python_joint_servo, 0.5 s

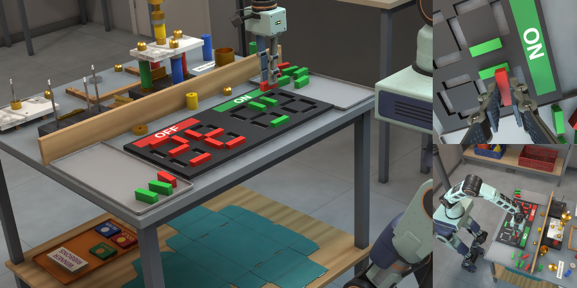R joints 17 40 27 103 -26 43 -61, 522 32 86, 0 -1 -100, 100 -8 0, 15. Torso joints 373. Base. Camera -705 1305 750, 68 -59 -43, -68 -72 -8
arm.servo_j([0.291, 0.705, 0.474, 1.801, -0.460, 0.751, -1.063])
arm.gripper.move(0.015)
torso.move(0.373)
base.move(0.000, 0.000, 0.000)

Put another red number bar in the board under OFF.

arm.servo_j([0.031, 0.780, 0.473, 1.657, -0.460, 0.817, -0.875])
arm.gripper.move(0.009)
